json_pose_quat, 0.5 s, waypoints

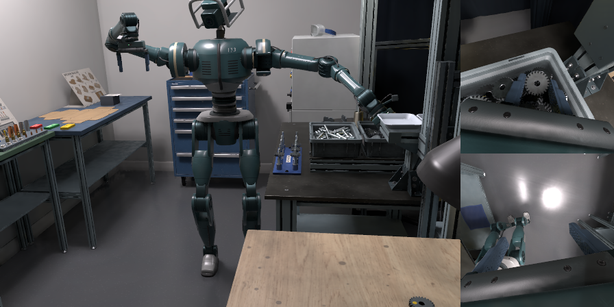R 309 -368 1227, 0 0 -100, 0 -100 0, 110. L 515 754 944, 41 60 -68, 78 -62 -7, 41. Base. Camera 2158 183 1410, -95 -7 -30, -6 100 -4
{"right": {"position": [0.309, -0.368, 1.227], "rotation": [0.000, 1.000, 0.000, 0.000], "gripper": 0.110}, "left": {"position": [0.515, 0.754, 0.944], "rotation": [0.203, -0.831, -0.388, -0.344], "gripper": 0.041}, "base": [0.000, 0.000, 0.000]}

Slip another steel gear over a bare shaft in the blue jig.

{"left": {"position": [0.515, 0.751, 0.957], "rotation": [0.198, -0.834, -0.390, -0.335], "gripper": 0.031}}
